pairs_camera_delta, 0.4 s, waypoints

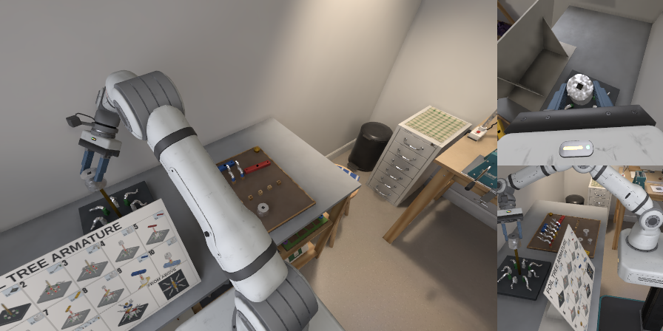R -466 26 712, -31 95 7, -90 -32 31, 48. Base. Camera 781, 0 -69 -72

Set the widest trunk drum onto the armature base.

position x=+1 y=+86 z=+90 grip=-4 | base forward=+0 left=+0 turn_left=+0.0
